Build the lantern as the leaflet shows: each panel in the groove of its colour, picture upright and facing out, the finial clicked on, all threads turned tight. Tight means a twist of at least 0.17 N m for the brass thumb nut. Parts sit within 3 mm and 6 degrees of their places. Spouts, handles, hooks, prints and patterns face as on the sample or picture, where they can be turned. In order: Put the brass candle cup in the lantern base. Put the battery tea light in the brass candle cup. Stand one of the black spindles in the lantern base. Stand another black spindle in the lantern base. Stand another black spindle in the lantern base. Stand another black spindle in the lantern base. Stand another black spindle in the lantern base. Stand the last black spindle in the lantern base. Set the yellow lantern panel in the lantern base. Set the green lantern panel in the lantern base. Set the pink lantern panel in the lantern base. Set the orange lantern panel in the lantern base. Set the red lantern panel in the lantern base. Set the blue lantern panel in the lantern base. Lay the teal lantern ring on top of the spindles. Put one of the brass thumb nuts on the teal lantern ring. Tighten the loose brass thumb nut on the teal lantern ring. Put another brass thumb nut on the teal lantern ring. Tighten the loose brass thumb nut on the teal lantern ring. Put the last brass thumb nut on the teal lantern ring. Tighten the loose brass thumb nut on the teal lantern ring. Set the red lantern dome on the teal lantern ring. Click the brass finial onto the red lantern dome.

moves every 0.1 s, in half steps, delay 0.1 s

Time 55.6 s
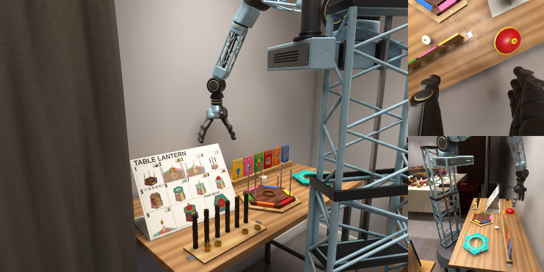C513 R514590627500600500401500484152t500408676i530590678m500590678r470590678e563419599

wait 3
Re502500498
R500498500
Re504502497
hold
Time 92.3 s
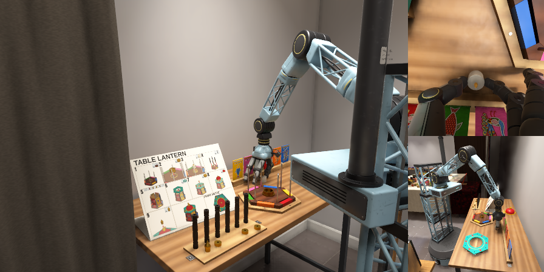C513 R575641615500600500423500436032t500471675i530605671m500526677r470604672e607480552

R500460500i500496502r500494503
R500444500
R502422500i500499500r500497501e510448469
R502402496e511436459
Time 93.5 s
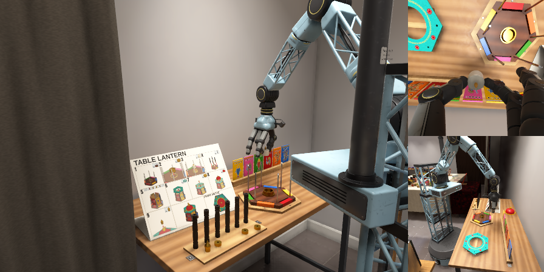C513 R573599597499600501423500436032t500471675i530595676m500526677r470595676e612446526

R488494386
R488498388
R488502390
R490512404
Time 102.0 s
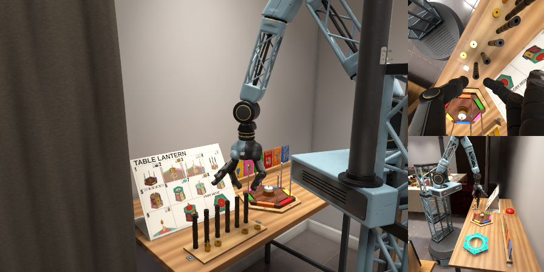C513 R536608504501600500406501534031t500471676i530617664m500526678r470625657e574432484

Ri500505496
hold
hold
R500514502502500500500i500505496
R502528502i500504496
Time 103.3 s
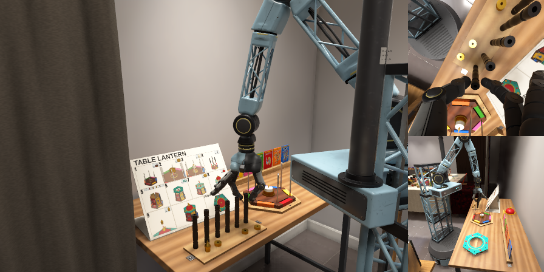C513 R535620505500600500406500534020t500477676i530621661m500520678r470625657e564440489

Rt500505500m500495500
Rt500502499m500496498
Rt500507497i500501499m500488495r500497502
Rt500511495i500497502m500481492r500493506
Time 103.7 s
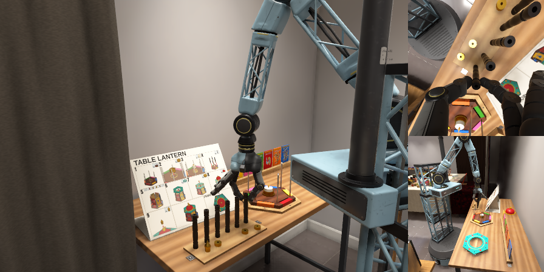C513 R536620505500600501406500534013t500481676i530621661m500517679r470625657e564439489

Rt500513494i500493505m500480491r500492507
Rt500513495i500493505r500492506
Ri500496503r500492506
R500490500i500499501r500492506
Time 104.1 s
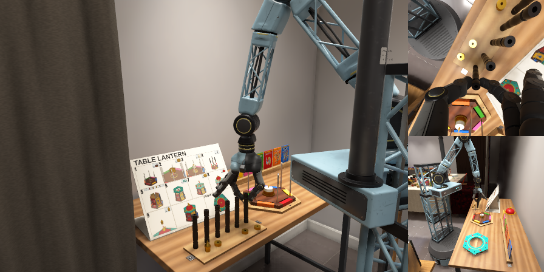C513 R536620505500600501406500534011t500482675i530610669m500516678r470617664e564439489

R500474500m500480492r500492505
R502458500i500501499r500492505
R502454500r500495503
R507452509r500494503
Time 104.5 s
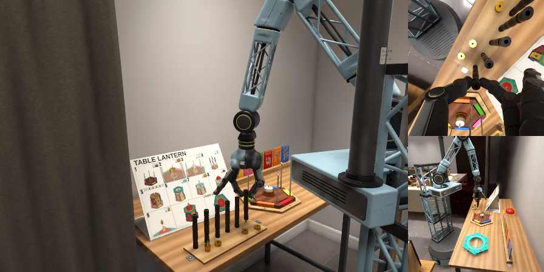C513 R536615505500600501406500534011t500482675i530608670m500516678r470607671e568436487

R519452525i500497502
R538450547500500502500i500495503
R554450567r500495502
R564452581i500498501r500495502
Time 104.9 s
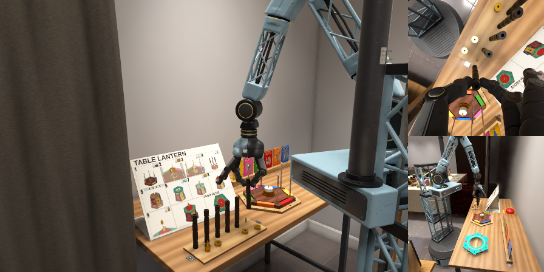C513 R539606509500600501406499534011t500482675i530606671m500516678r470601674e579430485

R567454587i500498501r500495502
R571456590
R573456592502502502500
R573458592
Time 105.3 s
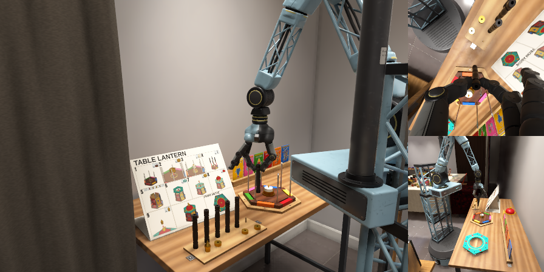C513 R552596526499600500406499534011t500482675i530603673m500516678r470596676e595426488

R573458592i500498501r500499501
R571458592
R571456592
R571456592502500500500
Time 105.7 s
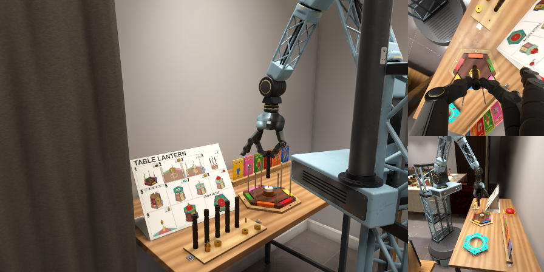C513 R566588545497600501406497534011t500482675i530601674m500516678r470595676e607424489

R573458592
R571462590
R566468583500500500500
R554480569
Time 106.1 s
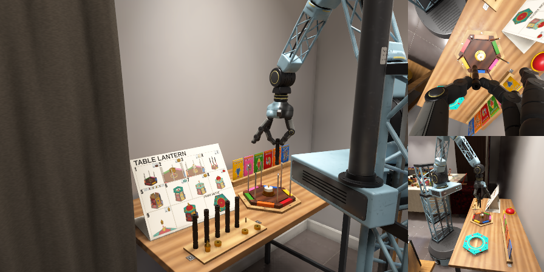C513 R581579563497600501406497534011t500482675i530601674m500516678r470595677e614424491

R538496547502500500500
R521508527502500500500
hold
hold
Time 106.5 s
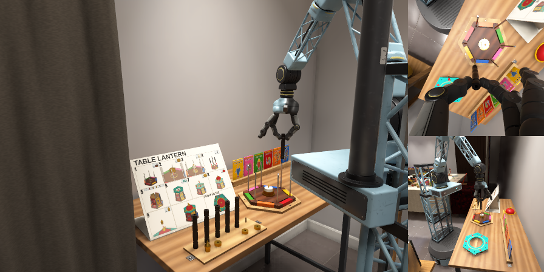C513 R589578574496600502406496534011t500482675i530601674m500516678r470595677e618426496

hold
hold
R502500500
hold
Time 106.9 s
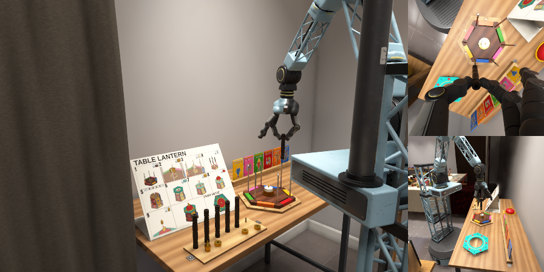C513 R589578574496600502406496534011t500482675i530601674m500516678r470595677e618426496

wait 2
R498502500
R498504500
R498508500
R500510500
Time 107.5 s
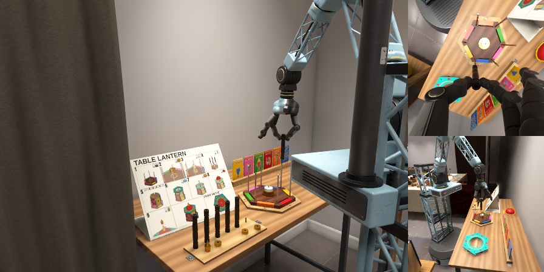C513 R589578574496600502406496534011t500482675i530601674m500516678r470595677e617426496

R498510500
R498508500
R498508500
R500510500
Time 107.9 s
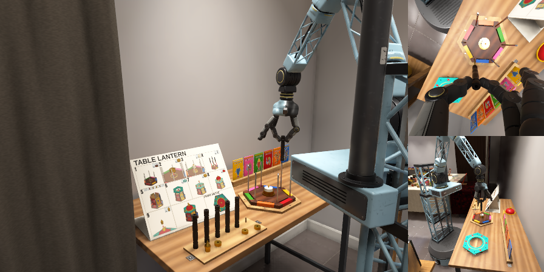C513 R588580574496600502406496534011t500482675i530601674m500516678r470595677e617427497

R500510500
R500508500
R500508500
R500508500
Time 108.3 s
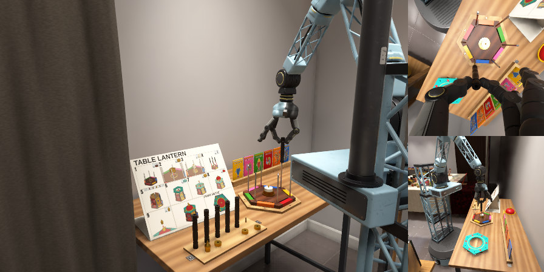C513 R588582574496600502406496534011t500482675i530601674m500516678r470595677e617427499

R500508500
hold
hold
hold
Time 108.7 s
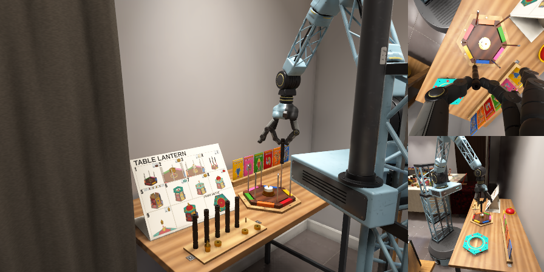C513 R588583574496600502406496534011t500482675i530601674m500516678r470595677e617428500

R500516500
R500538500
R500566500
R500582500
R500592498
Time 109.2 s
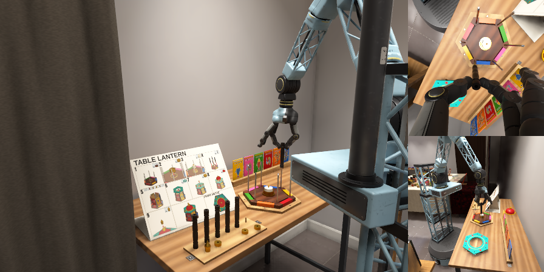C513 R588590574496600502406496534011t500482675i530601674m500516678r470595677e616431505

R500592500
R500582500
R500568500
R500548498
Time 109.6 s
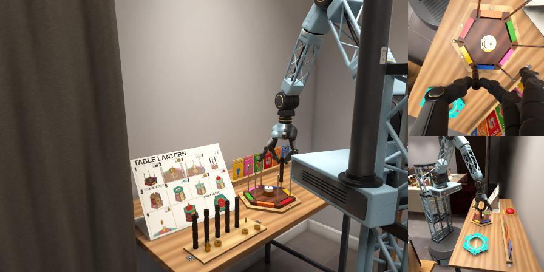C513 R588608574496600502406496534011t500482675i530601674m500516678r470595677e613440518

R500532498
R500514500
hold
R500500500
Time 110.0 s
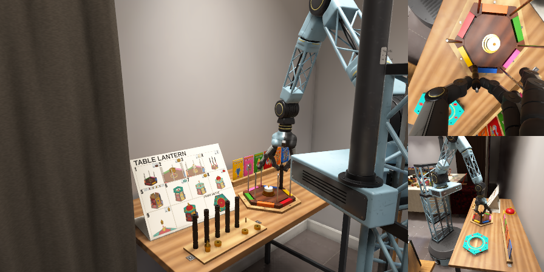C513 R588616574496600502406496534011t500482675i530601674m500516678r470595677e611444523

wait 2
Rt500506498i500499500m500490496
R500502500t500500499i500501500m500499500
Rt500499500i500501500m500501500
Rt500499500
Rt500499500i500499500m500501500
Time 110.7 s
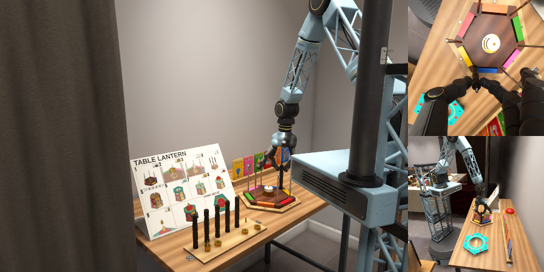C513 R588616574496600502406496534014t500480675i530602674m500518678r470595677e611444523

Rt500499500
Rt500495500i500501499m500505500r500502499
Rt500493500i500513492m500506499r500516491
Rt500495500i500515490r500520488
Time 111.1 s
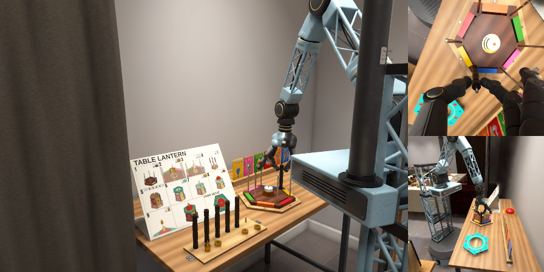C513 R588616574496600502406496534019t500478675i530601674m500520678r470595676e611444523

Rt500498500i500518487m500502500r500520487
R500490500r500515489
R500472500i500509492r500511492
R500454500i500506495r500508494
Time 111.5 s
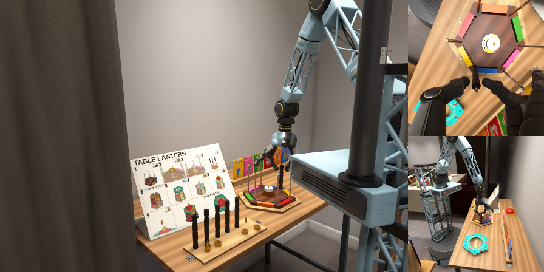C513 R588615574496600502406496534026t500474676i530620661m500524678r470618662e611444523

R500442498
R497442496t500498500m500503500
R491452489
R476468471r500501499
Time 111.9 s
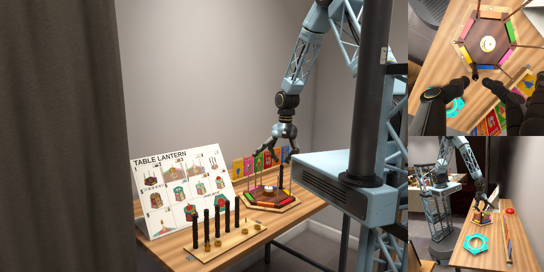C513 R588604573496600502406496534027t500474676i530625657m500524678r470624658e614438515

R455480444m500501500
R435490423t500499500
R425498410498500498500
R423504407
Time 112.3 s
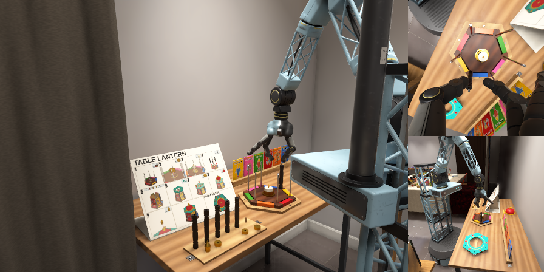C513 R578600562496600502406496534030t500472676i530625657m500526678r470623658e610433507

R421506405
R423506405498500500500
R421506405
R421508405498500498500
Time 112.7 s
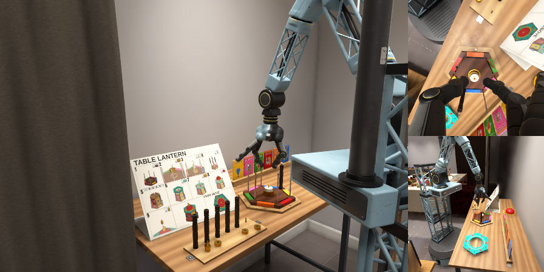C513 R563601543498600502406497534031t500472676i530625657m500526678r470623658e599430499

R423508405
R423506405
R423506405
R421506405498500500500
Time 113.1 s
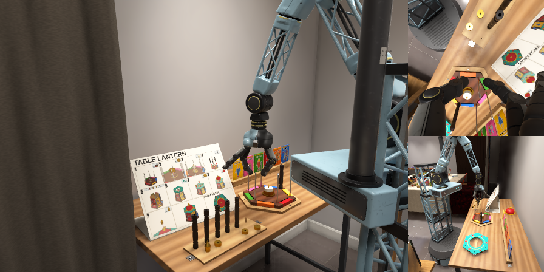C513 R548603524499600502406498535031t500472676i530625657m500526678r470623658e588429490

R421508405
R425510410498500500500
R430512414
R442518430498500500500
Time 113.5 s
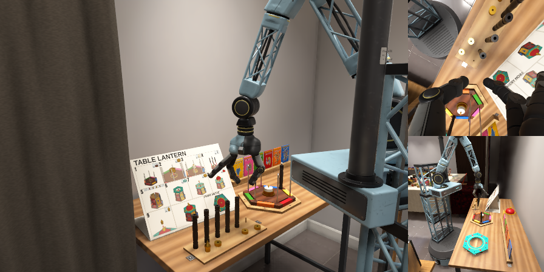C513 R533605505500600501406499535031t500472676i530625657m500526678r470623658e577430481

R462522453
R481520477
R495510491
hold
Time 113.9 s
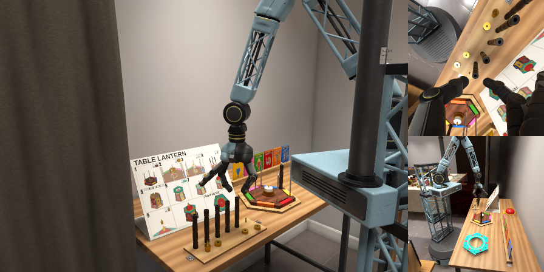C513 R526609497500600501406500535031t500472676i530625657m500526678r470623658e568433477

hold
hold
hold
hold
hold
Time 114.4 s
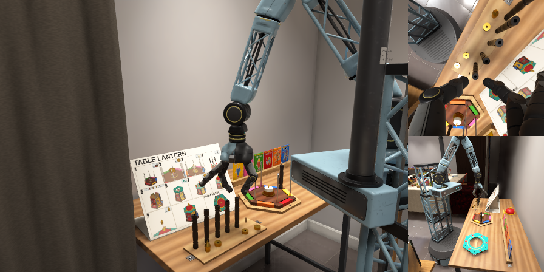C513 R526609496500600500406500535031t500472676i530625657m500526678r470623658e568433477

R502514502500498500500
R502528502
R502540502
R500540500t500501500m500498500
R502538500t500504500m500495500
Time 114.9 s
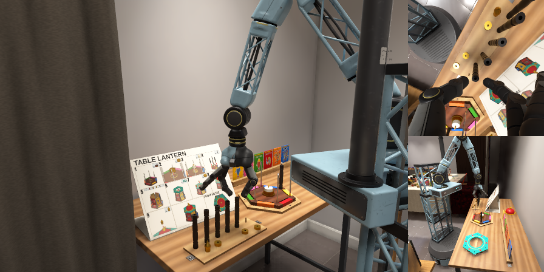C513 R526613497500600500406500534031t500472676i530625657m500526678r470623658e564436480

R502534500
R502522500t500504500m500495500
R500508500t500504500m500495500
Rt500504500m500495500
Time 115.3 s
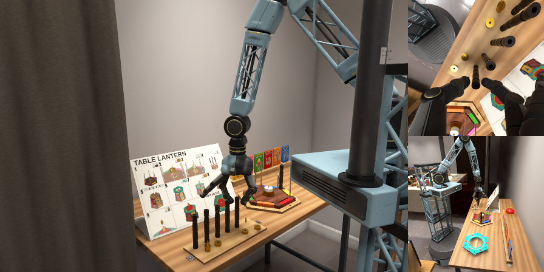C513 R526620497500600500406500534023t500475676i530625657m500521678r470623658e558440482

Rt500504500m500495500
Rt500504500m500495500
Rt500501500m500495500
Rt500503499i500498501m500493497r500500499
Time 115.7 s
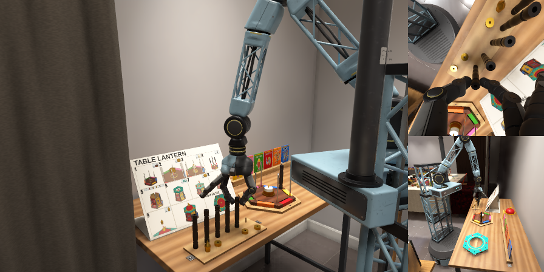C513 R526620497500600500406500534014t500479676i530625657m500517678r470623658e558440482

Rt500508497i500493506m500486494r500497503
Rt500513495i500493506m500481491r500493506
Ri500492506r500492506
Rt500514495i500492506m500481492r500491507
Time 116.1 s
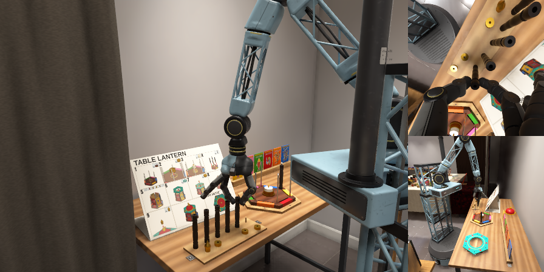C513 R526620497500600500406500534011t500479676i530620661m500514678r470620662e558440482

R500490500i500492506r500493505
R500474500t500513495i500492505r500493505
R500458500i500492505r500496503
R502454500i500492505r500496502e535470478
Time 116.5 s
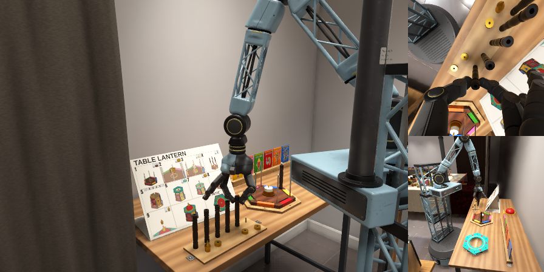C513 R526618497500600500406500534011t500480675i530611668m500515678r470610669e560439481

R502450500i500492505r500499501e539470477
R500444500i500492505e545468476
R500426502e563460468
R502404502
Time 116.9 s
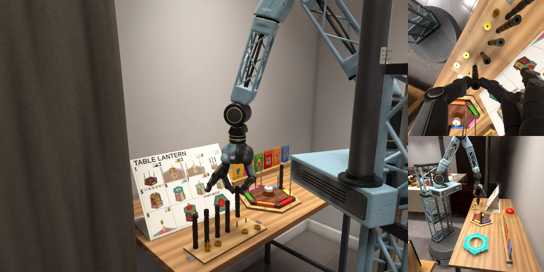C513 R526608497500600500406500534011t500480675i530601674m500515678r470605672e568432477

R508390513
R516388530
R529404558
R540430584
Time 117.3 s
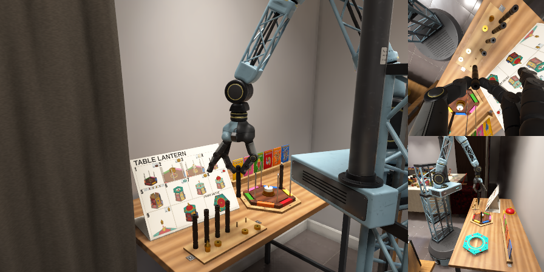C513 R528587499499600501406499534011t500480675i530598676m500515678r470606672e586423468

R550460601500500500500
R552484610
R554498612
R554504612500500500500
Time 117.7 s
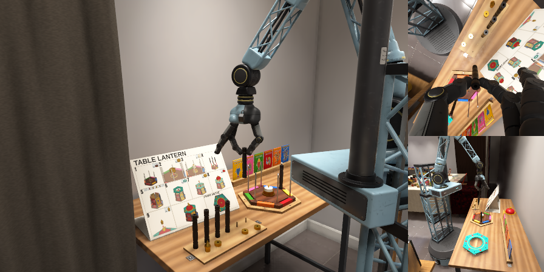C513 R536577518499600500406499534011t500481675i530598676m500515678r470606672e596420470

R554504612
R556504612502500502500
R556504610
R554504612
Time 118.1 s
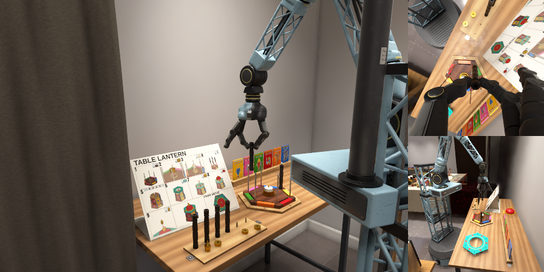C513 R547578540498600500406498534011t500481675i530598676m500515678r470606672e597423480

R554504610502500500500
R554504610
R555502606
R551502603502502502500
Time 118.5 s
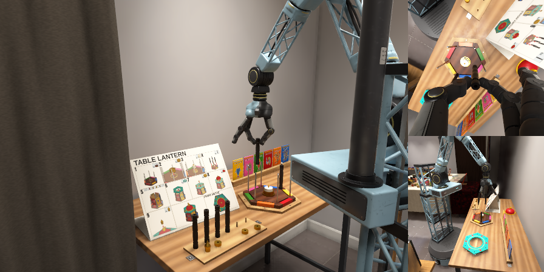C513 R558579562497600500406497534011t500481675i530598676m500515678r470606672e599427491

R541502588
R532504565502500500500e502516533
R519502537e496508516
R506500515
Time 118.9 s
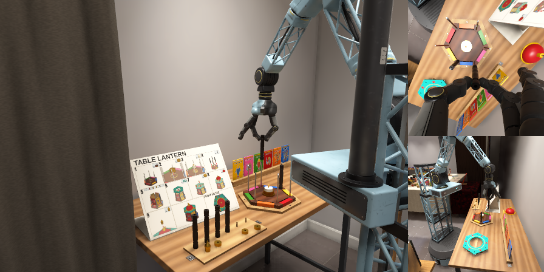C513 R566580580496600500406496534011t500481675i530598676m500515678r470606672e601431502

R502498502502500500500
hold
hold
hold
